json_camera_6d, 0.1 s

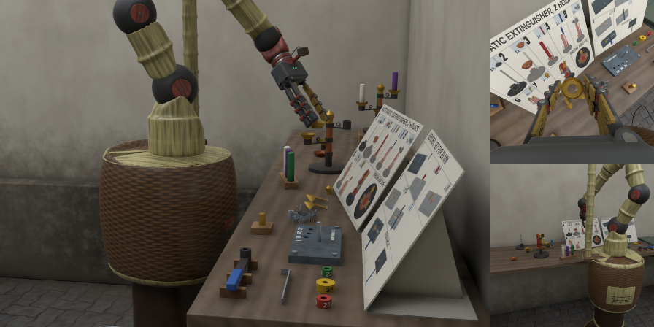R 197 -131 1706, 47 83 -29, -69 15 -71, 50. Camera 499, -1 -98 -22
{"arm": {"position": [0.197, -0.131, 1.706], "rotation": [0.545, -0.534, -0.646, -0.692, 0.149, -0.707], "gripper": 0.050}}

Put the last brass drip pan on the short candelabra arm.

{"arm": {"position": [0.221, -0.147, 1.758], "rotation": [0.597, -0.541, -0.592, -0.613, 0.168, -0.772], "gripper": 0.041}}
